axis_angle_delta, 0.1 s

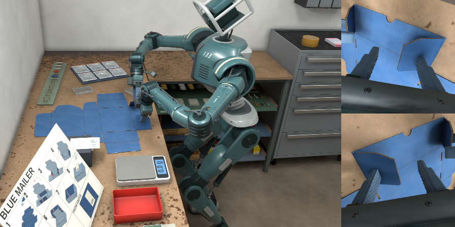R 415 -73 59, 9 50 -86, -1 86 50, 66. L 416 63 61, 8 -51 -86, 0 86 -51, 66. Base. Camera 690 1509 913, -24 -83 -50, -97 24 6

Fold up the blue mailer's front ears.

right position: -0.1 0.8 -1.5; rotation: 1.00 -0.09 0.00 2.5
left position: 0.0 -0.8 -1.5; rotation: -1.00 0.09 0.00 2.6; gripper: 6.6
base: 0.0 0.0 0.0
